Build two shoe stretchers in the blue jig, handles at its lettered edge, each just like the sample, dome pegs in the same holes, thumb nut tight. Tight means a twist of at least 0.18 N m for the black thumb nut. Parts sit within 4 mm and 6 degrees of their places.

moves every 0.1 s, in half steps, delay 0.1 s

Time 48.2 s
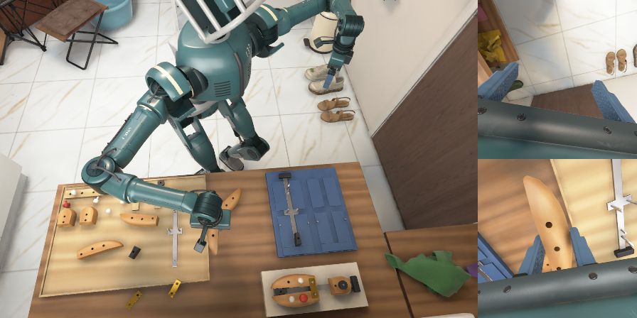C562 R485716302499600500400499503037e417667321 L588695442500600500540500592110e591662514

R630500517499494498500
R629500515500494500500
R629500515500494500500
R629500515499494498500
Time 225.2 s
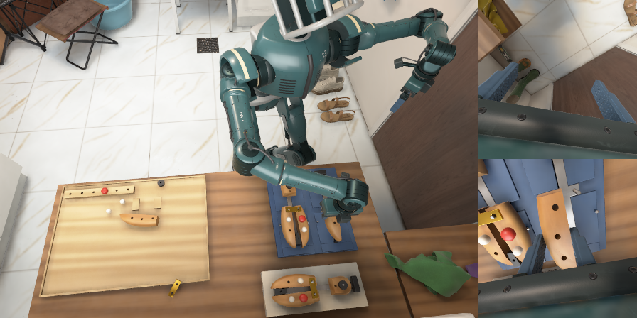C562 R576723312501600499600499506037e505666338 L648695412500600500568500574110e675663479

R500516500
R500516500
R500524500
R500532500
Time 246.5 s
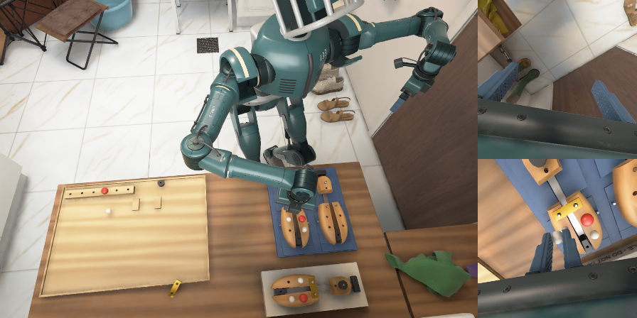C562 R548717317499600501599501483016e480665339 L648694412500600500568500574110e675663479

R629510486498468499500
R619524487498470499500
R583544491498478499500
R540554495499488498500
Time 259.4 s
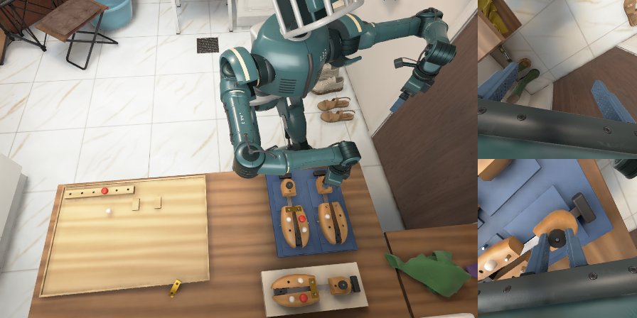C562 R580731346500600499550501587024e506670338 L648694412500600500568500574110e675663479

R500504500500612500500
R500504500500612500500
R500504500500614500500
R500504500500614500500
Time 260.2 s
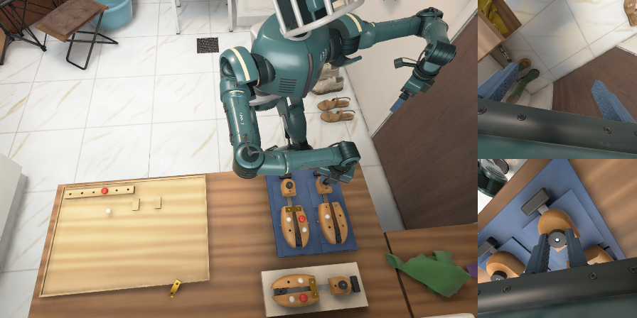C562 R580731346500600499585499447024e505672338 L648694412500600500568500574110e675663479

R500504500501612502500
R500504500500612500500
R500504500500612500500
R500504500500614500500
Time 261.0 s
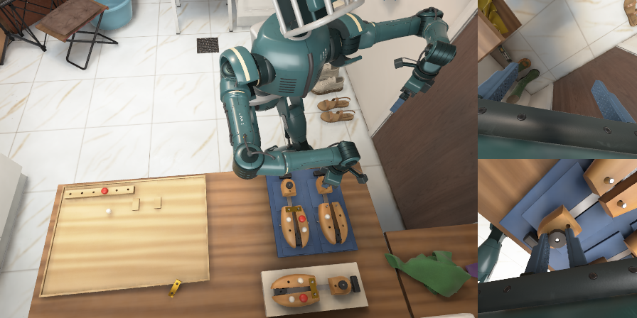C562 R580731347500600499445499417024e505673338 L648695412500600500568500574110e675663479

R500502500501612502500
R500502500501612502500
R500502500498612501500
R500502500498612501500
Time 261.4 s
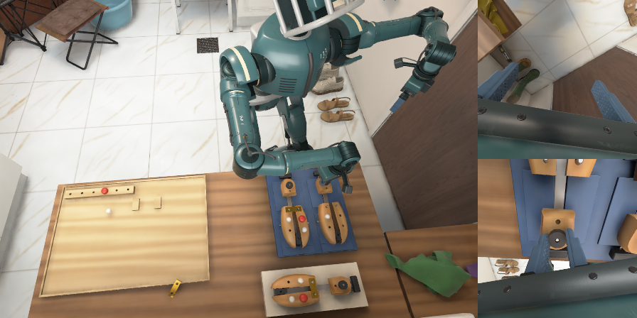C562 R580731347500600499402500482024e505673338 L648695412500600500568500574110e675663479

R499502498501612502500
R499502498501612502500
R499502498500612500500e502496499
R500502500500612500500
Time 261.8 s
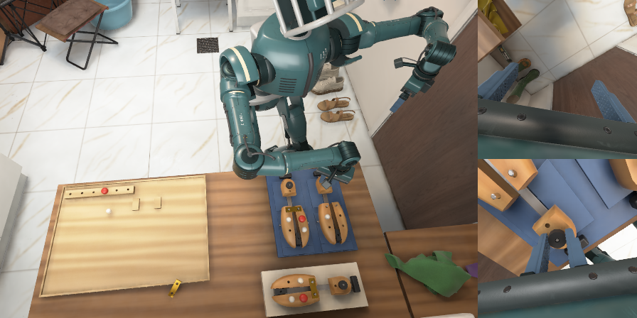C562 R580731347500600499419500558024e505673338 L648695412500600500568500574110e675663479

R500502500500604500500
R500502500501566502500
R500502500501526502500
hold
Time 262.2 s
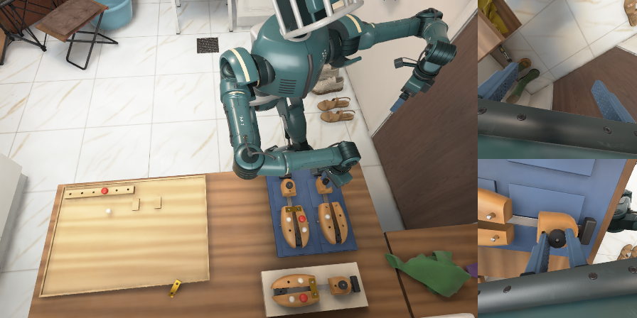C562 R580731347499600499456500590024e506673338 L648694412500600500567500574110e675664478

R500502500500500500500
R500502500500500500514
R500502500500500500510
hold
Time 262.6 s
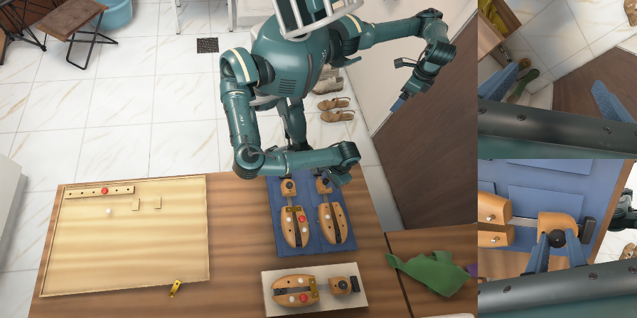C562 R580731347499600499457500590033e506673338 L648695412500600500568500574110e675664478

hold
R500500500500492500500
R500498500500452500500
R500498500500410500500
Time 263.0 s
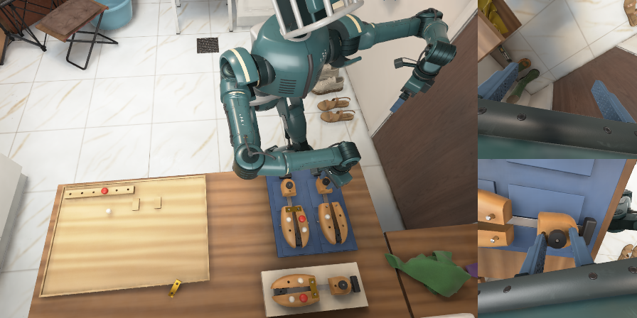C562 R580731346499600499446500584034e506673338 L648694412500600500568500574110e675664478

R500498500500386500500
R500500500502382499500
R500500500502382499500
R500500500500382500500
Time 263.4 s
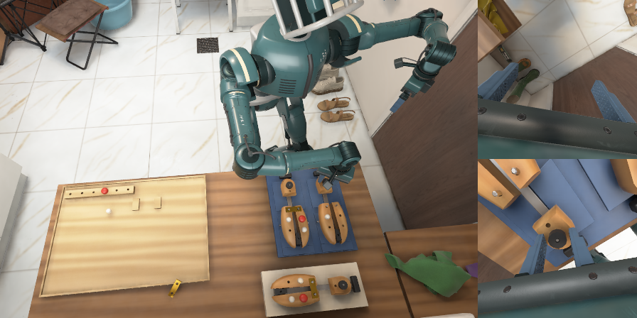C562 R580731346499600500401499517034e506673338 L648694412500600500568500574110e675664478

R498500501500382500500
R498500501500382500500
R500500500502382499500
R500500500502382499500
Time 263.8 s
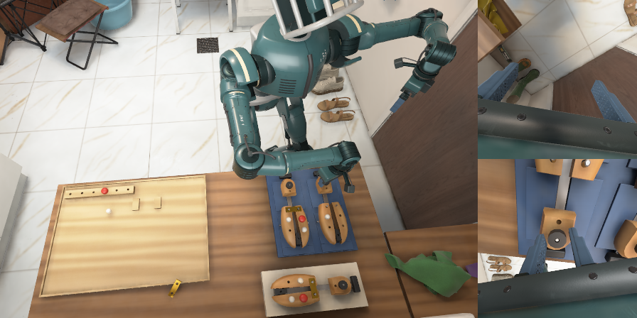C562 R580731347499600499422499437034e505673338 L648694412500600500568500574110e675664478

R500500500500384500500e500492500
R500500500499384498500
R502500499501382498500
R499502498502382499500
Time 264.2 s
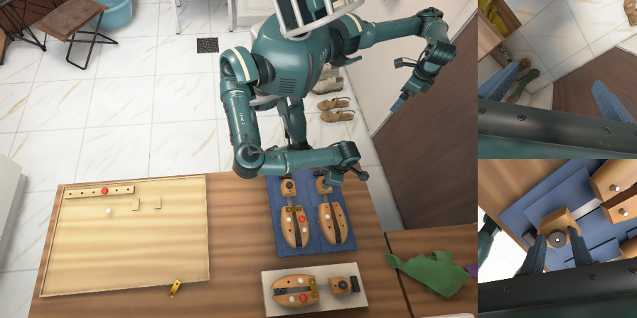C562 R580731347500600499495499400034e505672338 L648695412500600500568500574110e675663479

R499500498500382500500
R500500500500382500500
R500500500500382500500
R500500500500382500500
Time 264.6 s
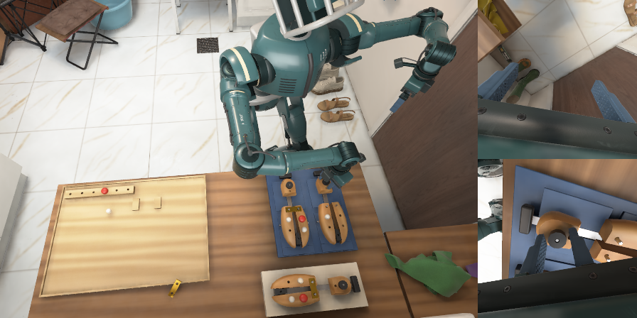C562 R580731346500600499571500430034e505672338 L648695412500600500568500574110e675663479

R500500500500382500500
R500500500500382500500
R502500499500382500500
R500500500500382500500
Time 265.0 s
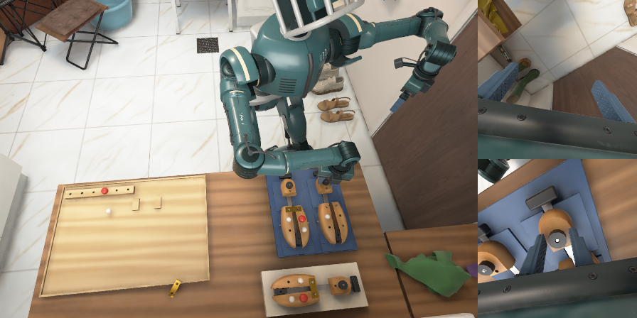C562 R580731346500600499600500507034e505672338 L648695412500600500568500574110e675663479

R500500500502382499500
R500500500502382501500
R500500500500382500500e502490499
R501500502500390500479
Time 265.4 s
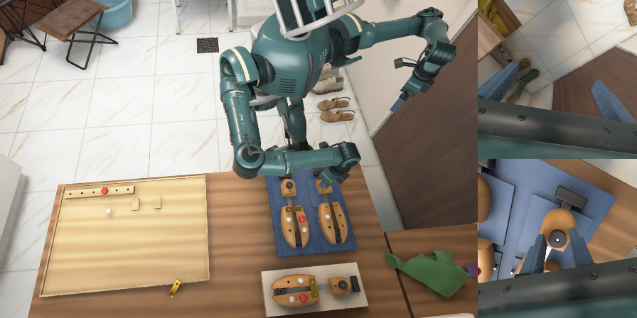C562 R580731346500600500561501580034e506671338 L648695412500600500568500574110e675663479

R500500500500430500500
R502498499500472500500
hold
R500500500500508500500
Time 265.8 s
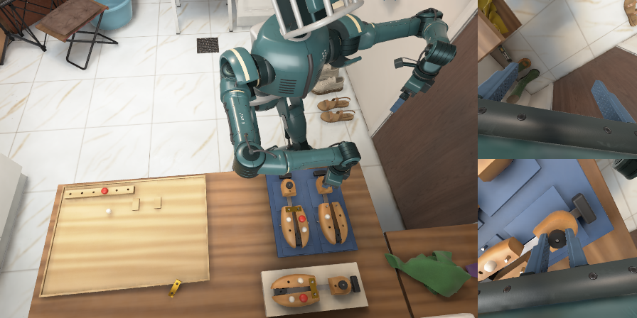C562 R580731346499600499533501595025e506671338 L648694412500600500568500574110e675663478

R500500500500548500500
R500500500500590500500
R500500500498614501500
R500500500498618501500
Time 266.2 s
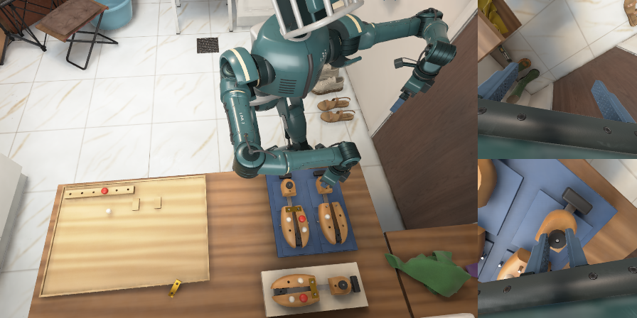C562 R580731346500600499576501565024e506671338 L648694412500600500568500574110e675663478

R500500500500618500500
R499500498500618500500
R499500498498618501500
R500500500498618501500
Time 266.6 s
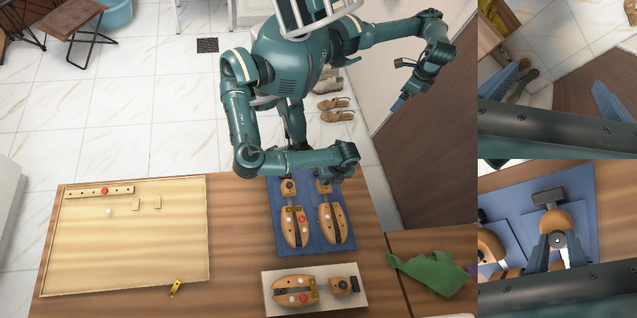C562 R580731346500600499599500486024e505672338 L648695412500600500568500574110e675663479

R500500500500618500500
R500500500500618500500
R500500500500618500500
R500500500500618500500e500496500
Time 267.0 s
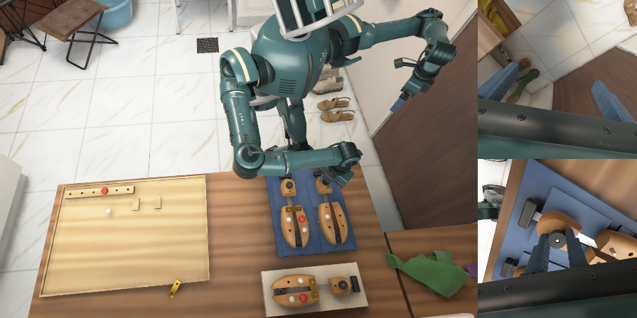C562 R580731346500600499555499417024e505672338 L648695412500600500568500574110e675663479

R500500500500618500500
R500500500500618500500
R500500500500618500500
R500500500501618502500
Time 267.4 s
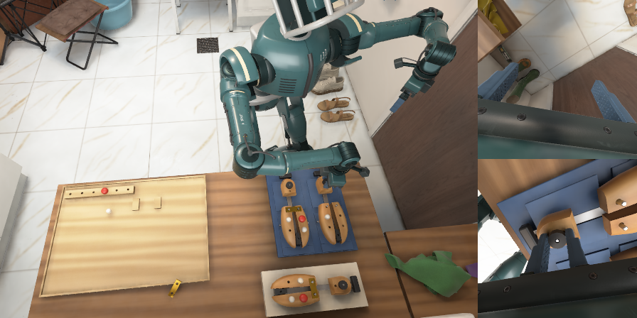C562 R580731346500600499474499403024e505672338 L648695412500600500568500574110e675663479

R500500500501618502500
R501500502498618501500
R501500502498618501500
R501500502500618500500
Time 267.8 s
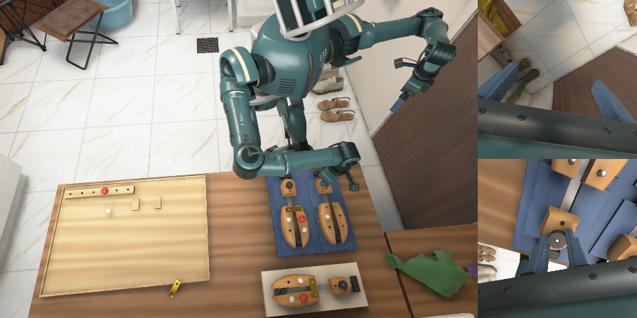C562 R580731346500600499411499455024e505673338 L648695412500600500568500574110e675663479

R500500500500618500500e500498500
R500500500500618500500
R500500500501618502500
R500500500501618502500
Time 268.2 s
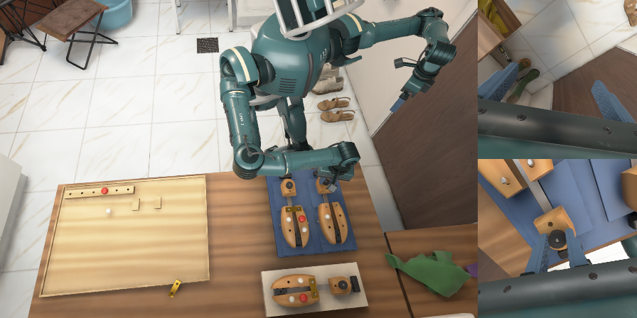C562 R580731346500600499407500537024e505673338 L648695412500600500568500574110e675663479

R500500500500618500500
R500500500500610500500
R500500500500570500500
R500500500501528502500
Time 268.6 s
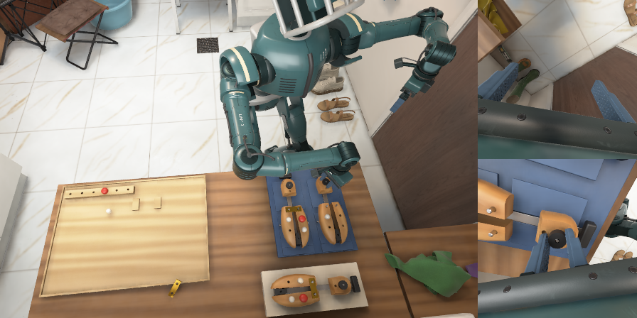C562 R580731346500600499454501589024e505674338 L648695412500600500568500574110e675663479

hold
hold
R500500500500500500514
R500500500500500500509
